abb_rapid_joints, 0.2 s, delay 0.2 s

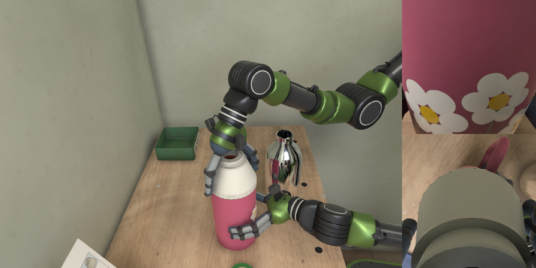R joints -37 53 70 10 -84 167, 632 210 211, 0 0 -100, -62 -79 0, 121, tips 0 -70 146, 12 69 147, -12 68 147. L joints 3 -10 108 64 -37 33, 630 207 79, 97 17 -18, 18 -98 0, 104, tips 0 59 146, 12 -62 146, -12 -62 146. Torso joints 618. Camera 507 735 686, 28 -79 -54, -96 -26 -11
T_ROB_R: MoveAbsJ [-36.5,52.5,70.3,9.8,-83.7,166.9], vmax, fine, tool0;
T_ROB_R: g_MoveTo 121.3;
T_ROB_R: Set_thumb [0.0,-69.9,146.2];
T_ROB_R: Set_index [11.5,68.6,147.3];
T_ROB_R: Set_middle [-11.5,68.4,147.3];
T_ROB_L: MoveAbsJ [2.9,-9.5,108.5,64.1,-37.1,32.7], vmax, fine, tool0;
T_ROB_L: g_MoveTo 103.8;
T_ROB_L: Set_thumb [0.0,58.6,145.5];
T_ROB_L: Set_index [11.5,-62.3,146.4];
T_ROB_L: Set_middle [-11.5,-62.4,146.4];
Set_torso [617.8];

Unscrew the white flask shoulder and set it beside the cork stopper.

T_ROB_R: MoveAbsJ [-33.5,56.7,61.8,30.9,-91.7,134.8], vmax, fine, tool0;
T_ROB_R: g_MoveTo 96.9;
T_ROB_R: Set_thumb [0.0,-49.7,149.0];
T_ROB_R: Set_index [11.5,52.8,149.5];
T_ROB_R: Set_middle [-11.5,52.8,149.5];
T_ROB_L: MoveAbsJ [17.6,-1.3,100.4,79.0,-75.5,18.6], vmax, fine, tool0;
T_ROB_L: g_MoveTo 88.9;
T_ROB_L: Set_thumb [0.0,13.4,140.8];
T_ROB_L: Set_index [11.5,-23.6,146.3];
T_ROB_L: Set_middle [-11.5,-23.7,146.3];
